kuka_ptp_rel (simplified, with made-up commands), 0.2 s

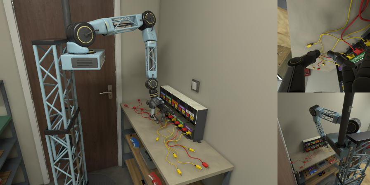R joints -34 75 -18 116 20 -12 -25, 574 35 112, 21 -31 -93, 83 55 0, 21, tips 0 -23 176, 30 124 157, 0 21 178, -30 124 157. Torso joints 954. Base. Camera 285 -1076 737, 11 94 -34, 99 -11 2

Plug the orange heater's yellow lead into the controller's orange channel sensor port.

PTP_REL {A1 0.87, A2 0.14, A3 -0.63, A4 -0.51, A5 4.97, A6 4.11, A7 4.35}
GRIP(21.6)
